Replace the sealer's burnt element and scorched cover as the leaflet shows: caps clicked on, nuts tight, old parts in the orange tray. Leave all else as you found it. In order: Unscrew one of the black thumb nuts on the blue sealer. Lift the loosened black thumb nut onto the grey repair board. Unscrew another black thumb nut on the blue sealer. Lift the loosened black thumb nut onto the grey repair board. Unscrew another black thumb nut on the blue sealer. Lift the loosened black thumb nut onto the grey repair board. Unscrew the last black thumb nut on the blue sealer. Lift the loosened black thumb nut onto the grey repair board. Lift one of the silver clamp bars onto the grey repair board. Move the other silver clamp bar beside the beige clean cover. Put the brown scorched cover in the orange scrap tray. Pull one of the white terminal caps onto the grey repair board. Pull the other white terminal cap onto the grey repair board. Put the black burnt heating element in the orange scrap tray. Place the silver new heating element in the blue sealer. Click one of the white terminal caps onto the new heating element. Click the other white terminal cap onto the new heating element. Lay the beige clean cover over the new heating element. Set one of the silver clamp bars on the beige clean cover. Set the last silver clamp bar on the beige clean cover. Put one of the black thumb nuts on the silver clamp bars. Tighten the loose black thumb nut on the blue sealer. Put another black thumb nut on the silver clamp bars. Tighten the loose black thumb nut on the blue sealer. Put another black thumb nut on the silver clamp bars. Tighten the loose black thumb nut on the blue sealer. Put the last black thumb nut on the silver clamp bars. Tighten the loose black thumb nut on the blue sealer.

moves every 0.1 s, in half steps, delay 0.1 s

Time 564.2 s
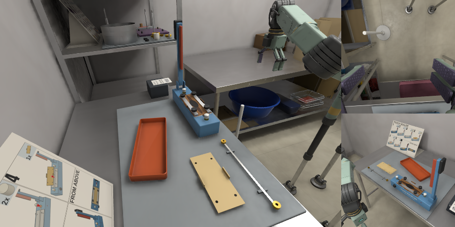C533 R615575462500600500522500402120e610541376

hold
R497498484
R494496458
R489492425
R482488393e553500399
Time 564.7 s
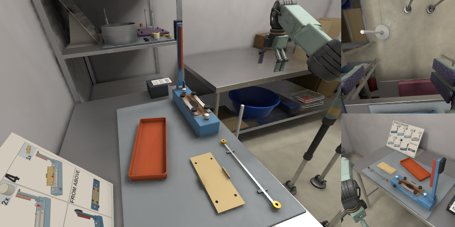C533 R614575454500600500522500402120e612543368

R479486373e578488383
R480484367e590490383
R480484369e599490397
R478486369e600494411
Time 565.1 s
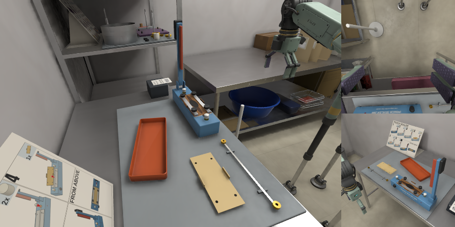C533 R609571426500600501521501402120e631541344

R481486373e600492427
R482486385e587498442
R486490411e573488463
R488492437e552488477
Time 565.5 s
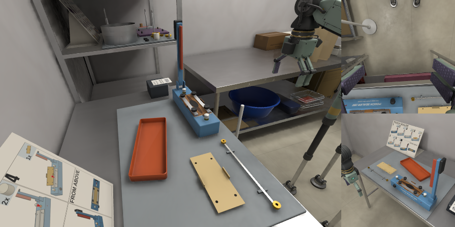C533 R606569404500600501522501402120e646541332

R493496463e529492489
R497498486
hold
hold
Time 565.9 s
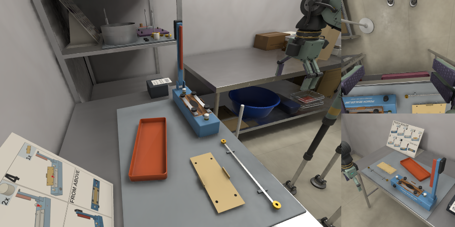C533 R605568398500600500521500402120e654540329

hold
B504499498
B513497494
R498502500 B526494488
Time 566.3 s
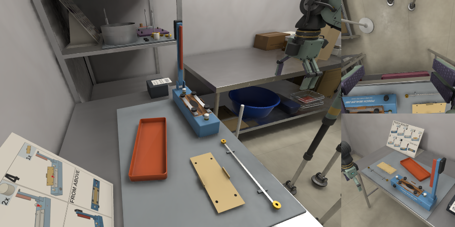C533 R604568398500600500521500402120e653540329

B539490483
B548487478
B556485474
B560484472
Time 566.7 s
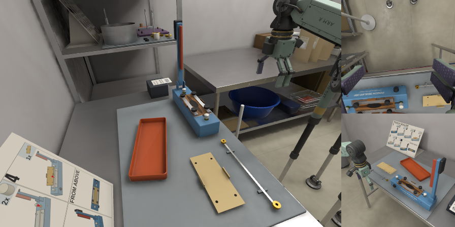C533 R585568407500600500516500401120e633540334

B562483472
B561483472
B556485474
B549487477
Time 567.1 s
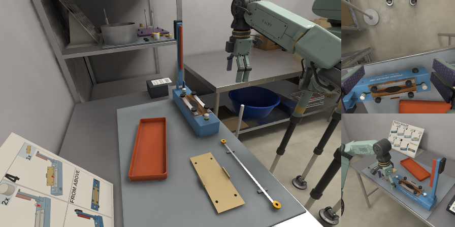C533 R557568422500600500507500400120e600540345

B539490482
B528493487
B515496493
hold
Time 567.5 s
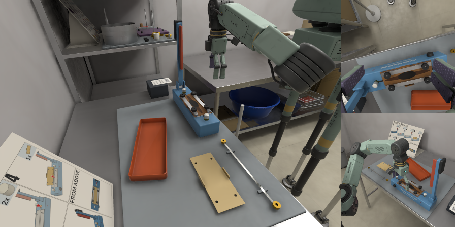C533 R542568432500600500502500400120e578540355

hold
hold
hold
hold
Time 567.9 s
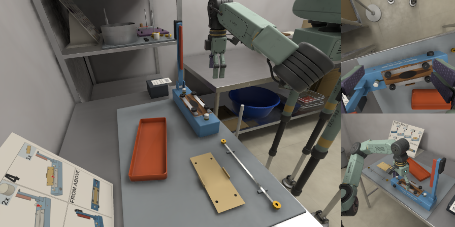C533 R542568432500600500502500400120e577540355

hold
R487494506500510500460
R470488513500522500460
R442492523500538500460e462494534
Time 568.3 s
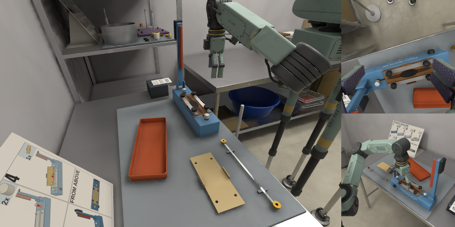C533 R540567433500600500498500400118e576540356

R422504531500550500460e457490544
R420528532500562500460e449514540
R435554527501568502460e451540527
R457576517501564502460e475534507
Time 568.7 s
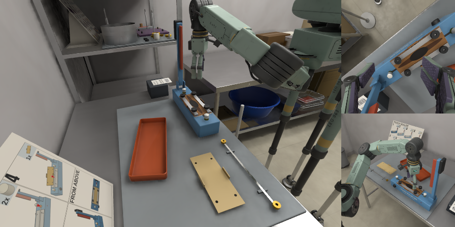C533 R525571439501600500459501409086e566541364

R478584509501556502460e490534493
R492572502501540502464e495534489
R498552501501524502500
R502524499
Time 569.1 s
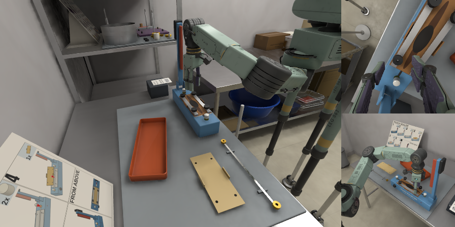C533 R521586441501600500430501429049e562549364

R502508499
hold
hold
R501510502
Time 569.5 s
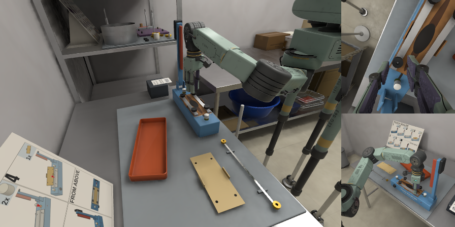C533 R521588440500600500428500430036e562550363

R501522502
R500526500
R500522500
R502514499
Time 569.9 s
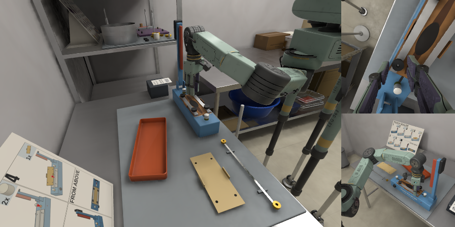C533 R521592441500600500428500430036e561552363

hold
hold
R498500501500502500464
hold
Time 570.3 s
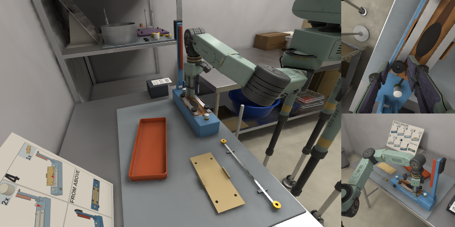C533 R521594441500600500428500430036e562553363

R500500500500500500500
hold
hold
hold
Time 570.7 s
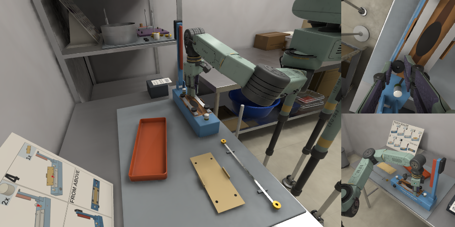C533 R521594441500600500428500431024e561553363

R500500500
hold
hold
hold
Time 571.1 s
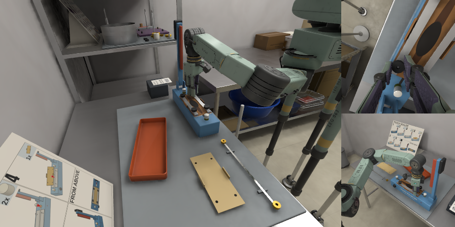C533 R521594441500600500428500431023e561553363

R500500500500458500500
R500500500500416500500
R500500500500400500500
R500500500500400500500
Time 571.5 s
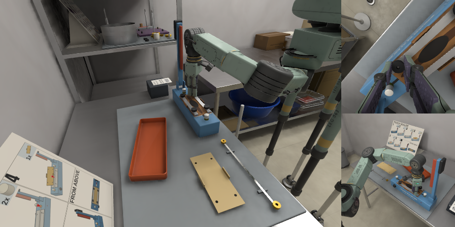C533 R521594441500600500460500408023e562551363

R500500500500400500500
R500500500500398500500e518458503
R500500500500398500500e511476501
R500500500500400500500e504492501
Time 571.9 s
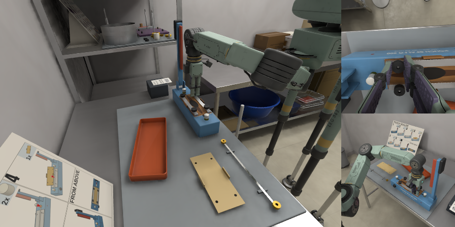C533 R521594441500600500533500406023e566543363

R500500500500400500500e502494501
R500500500500398500500e500500500
R500500500500400500500e498502501
R500500500500398500500e496508499
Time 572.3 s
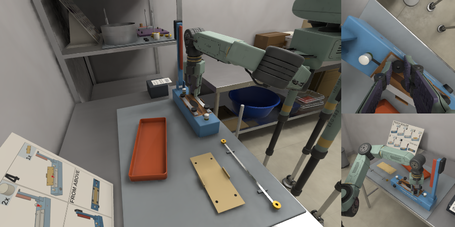C533 R521594441500600500588500453023e566542363

R501500502500400500500
R501500502500412500512e496506501
R501500502500480500500e487532498
R500500500500556500500
